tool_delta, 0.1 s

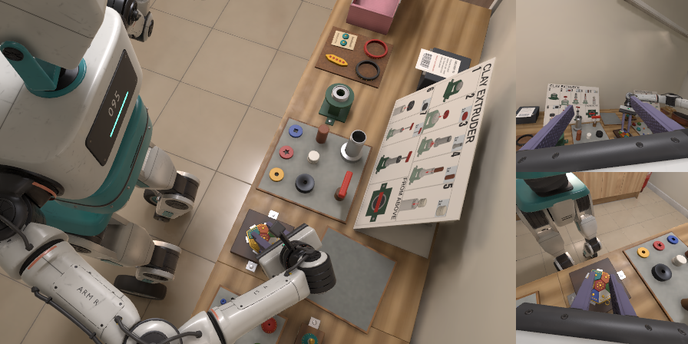R 19 951 271, -35 79 51, 83 0 56, 32. L -80 621 709, 68 7 -73, -67 -33 -66, 128. Base. Camera 1011, 0 91 41, 100 -1 0

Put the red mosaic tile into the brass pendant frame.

R508500468500500500538 L500500500
